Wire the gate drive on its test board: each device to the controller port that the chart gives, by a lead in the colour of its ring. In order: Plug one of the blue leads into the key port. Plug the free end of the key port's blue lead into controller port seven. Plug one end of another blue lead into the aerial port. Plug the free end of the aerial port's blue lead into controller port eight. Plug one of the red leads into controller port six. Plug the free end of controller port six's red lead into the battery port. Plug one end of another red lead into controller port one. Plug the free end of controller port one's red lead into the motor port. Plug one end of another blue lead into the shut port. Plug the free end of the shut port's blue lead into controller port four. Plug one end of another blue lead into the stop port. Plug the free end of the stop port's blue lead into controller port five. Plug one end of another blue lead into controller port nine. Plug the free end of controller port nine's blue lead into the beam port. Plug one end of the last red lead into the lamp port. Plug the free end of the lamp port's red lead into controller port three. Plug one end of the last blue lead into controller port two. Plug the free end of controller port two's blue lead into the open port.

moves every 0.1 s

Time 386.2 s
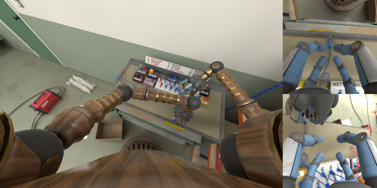C560 R581677350437571468455500589058t500461679i539500679m500539679r461500679e647628270 L574706311499600500410500457034t500527679i527500679m500473679r473500679e471633326 E500560

R512499507500520499500 L494513488500501500500
R517499511501531499500 L492521483
R517498510501530500500 L493526484500501500500
R513498508500521502500 L495528489e499508492
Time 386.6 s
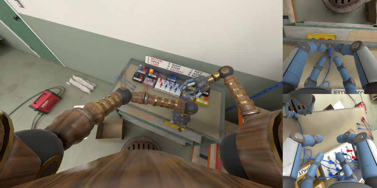C560 R588677356430571493490500600058t500461679i539500679m500539679r461500679e645633257 L572715306499600500409499458034t500527679i527500679m500473679r473500679e469637322 E500560

R507500505500511502500 L497522495
L498512499
L499504501
hold
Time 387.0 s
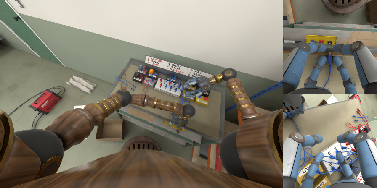C560 R590677358429570500500500600058t500461679i539500679m500539679r461500679e644635254 L571721305499600500409499458033t500527679i527500679m501474679r474500679e469639321 E500560

Lm499499500r499500500
R499498499
Lt500499500i499500500m498500500r501500500
R499499499 Lt500493500i493500500m499506500r507500500
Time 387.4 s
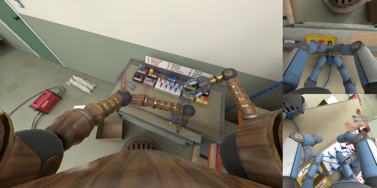C560 R590677358429570500500500600058t500461679i539500679m500539679r461500679e644635254 L571721305499600500409499458033t500527679i527500679m501474678r474500679e469639321 E500560

Lt500489500i489500500m499510500r510500500
L499499498t500497498i495500498m500504498r504500498
Lt500495497i491500495m500508496r508500496
Lt500494496i489500493m499512493r512499493
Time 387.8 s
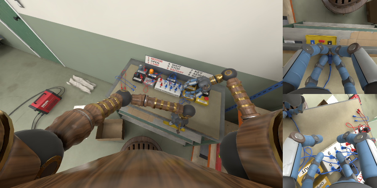C560 R590677358429570500500500600058t500461679i539500679m500539679r461500679e644635254 L571721305499600500409499458019t500519677i518500677m501480677r480501677e469639321 E500560

L499499499t500493497m499512494r512499494
hold
hold
Lr509496495
